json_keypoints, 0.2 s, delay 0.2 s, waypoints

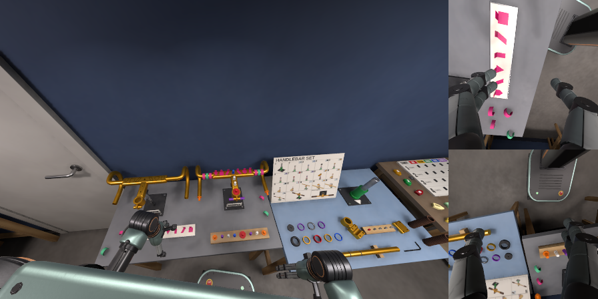R 203 -270 944, -2 2 -100, -6 100 2, 126, tips 0 -75 146, 12 74 147, -12 74 147. L 263 299 905, -2 -1 -100, -95 -31 3, 91, tips 0 56 146, 12 -52 147, -12 -52 147. Base. Head 6 47. Camera 129 9 1693, 68 7 -73, 11 -99 0
{"right": {"points": [204.5, -272.4, 1064.1, 207.1, -342.8, 942.6, 198.1, -197.0, 945.7], "thumb": [0.0, -74.9, 145.6], "index": [11.5, 73.7, 146.7], "middle": [-11.5, 73.7, 146.7]}, "left": {"points": [265.4, 301.0, 1025.3, 210.0, 282.0, 906.8, 315.1, 316.4, 903.8], "thumb": [0.0, 55.5, 146.0], "index": [11.5, -52.2, 146.9], "middle": [-11.5, -52.2, 146.9]}, "base": [0.0, 0.0, 0.000], "head": [0.108, 0.822]}

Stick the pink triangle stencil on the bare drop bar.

{"right": {"points": [204.5, -272.5, 1064.0, 206.7, -342.9, 942.5, 198.9, -197.1, 945.6], "index": [11.5, 73.6, 146.8], "middle": [-11.5, 73.6, 146.8]}, "left": {"points": [304.4, 321.1, 999.6, 258.0, 338.8, 880.6, 344.5, 300.7, 878.7], "thumb": [0.0, 45.0, 146.4], "index": [11.5, -42.8, 147.0], "middle": [-11.5, -42.8, 147.0]}, "base": [-0.7, -0.2, 0.000]}
